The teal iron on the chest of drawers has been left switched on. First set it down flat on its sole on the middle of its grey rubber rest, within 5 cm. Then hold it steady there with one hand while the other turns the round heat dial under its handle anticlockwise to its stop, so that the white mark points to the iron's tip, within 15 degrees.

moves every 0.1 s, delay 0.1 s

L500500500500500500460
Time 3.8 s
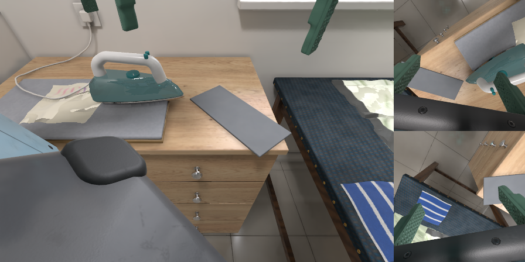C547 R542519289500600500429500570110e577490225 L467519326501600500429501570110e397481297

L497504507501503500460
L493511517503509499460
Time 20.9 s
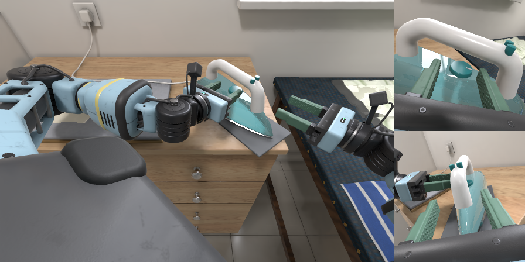C547 R555567334426500567567505574062e594570220 L520570357568517572573500431054e407553333

R517493484 L468488486500518500500
R509495492 L470488487500517500500
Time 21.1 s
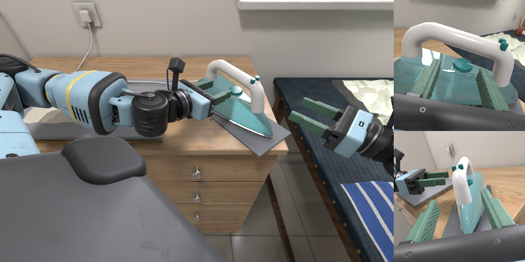C547 R559566331426500567567505574062e597569217 L513567353576517562563500423054e395544327

R502498497 L473489487500516500500
R500500500 L478491490500513500500
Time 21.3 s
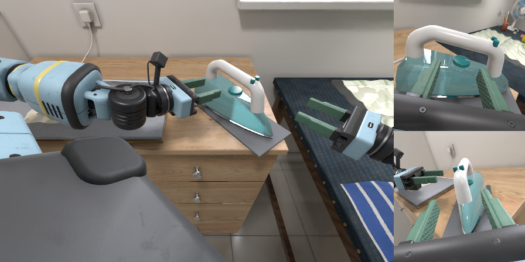C547 R560565330426500567567505574062e598569216 L507565351583517553554500416054e387535320

L484494493500509500500
L492497496500505500500
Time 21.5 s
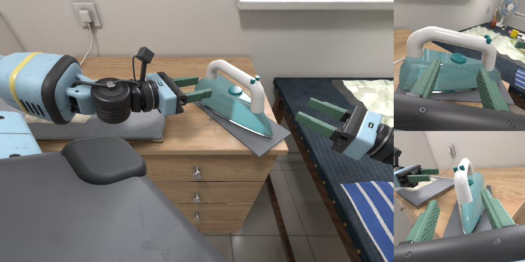C547 R560565330426500567567505574062e598569216 L503564349587517547548500412054e383531315

hold
hold
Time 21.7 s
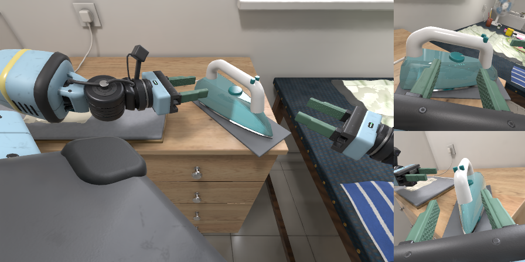C547 R560565330426500567567505574062e598569216 L502563348587517545546500411054e382530313

hold
hold
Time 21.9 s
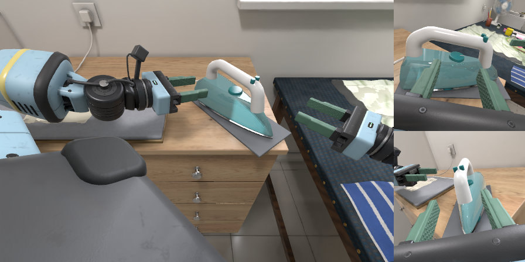C547 R560565330426500567567505574062e598569216 L503563348587517545546500411054e382530313

L500500500
hold
